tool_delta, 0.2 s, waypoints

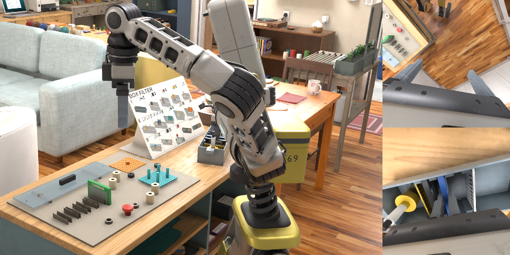R 156 811 2030, 0 100 -1, 23 1 97, 11. L -134 366 1038, 0 100 0, 12 0 -99, 110. Base. Camera 878, 2 35 94, 100 -5 0

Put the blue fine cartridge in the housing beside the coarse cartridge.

R500500501500500500510 L500500500 B500500500
